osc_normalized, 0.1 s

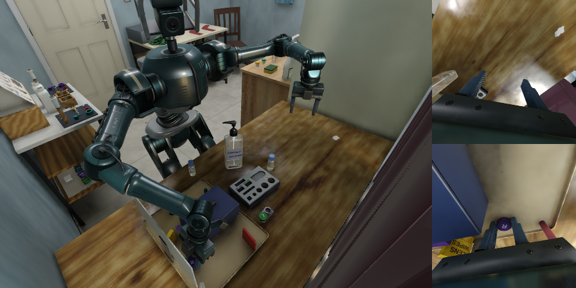R 520 -379 22, -1 -26 -96, 100 -3 0, 31. L 476 297 233, 0 0 -100, 88 47 0, 78. Base. Camera 799 -509 744, -56 52 -65, 71 71 -5

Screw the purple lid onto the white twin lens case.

[0.000, 0.026, 0.091, 0.000, 0.000, 0.000, 0.53, 0.000, 0.000, 0.000, 0.000, 0.000, 0.000, -0.41, 0.000, 0.000, 0.000]
